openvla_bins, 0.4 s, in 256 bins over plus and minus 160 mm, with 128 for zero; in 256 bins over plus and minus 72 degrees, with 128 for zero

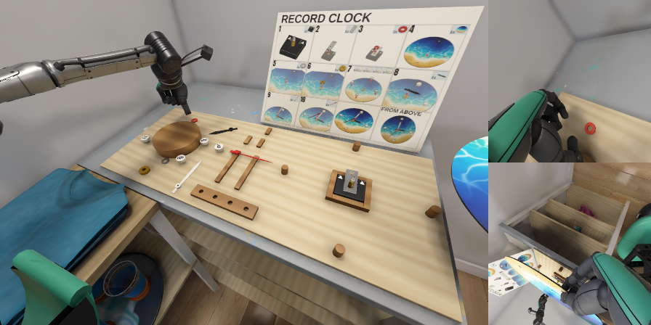R 519 120 133, -65 -65 39, 1 51 86, 0, tips 15 39 124, 21 51 126, 4 51 124, -12 49 121, -27 59 109. L -189 -168 630, 10 70 71, 47 60 -65, 18, tips 17 -24 106, 17 -70 108, 6 -43 74, -10 -40 66, -21 -39 60. Base. Head 23 32. Camera 369, -10 -70 -71

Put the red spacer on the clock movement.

128 128 128 128 128 128 0 128 128 128 128 128 128 128 128 128 128 128 128 128 128 128 134 134 139 127 123 123 48 128 128 128 128 128 128 128 128 128 128 128 128 128 128 128 128 128 128 128 128
